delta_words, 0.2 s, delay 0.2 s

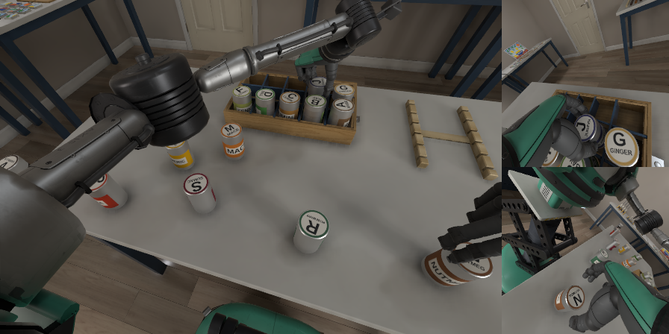R 299 312 88, 0 100 2, -100 0 2, 74, tips 15 2 124, 24 91 126, 7 91 126, -10 40 66, -21 39 59. L 159 337 519, 16 98 8, 47 -1 -88, 43, tips 15 -15 125, 24 -72 125, 6 -73 125, -11 -43 55, -22 -42 50. Base. Head 17 43. Camera 1244, -4 79 61, 100 5 0

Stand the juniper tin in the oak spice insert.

R right 0 open 1t500500500i500500500m500500500r500500500l501500500 L down 12 near 1 tipaway 0 close 15t501484498i499508498m500508498r500501500l501500500 B500500500 E499499
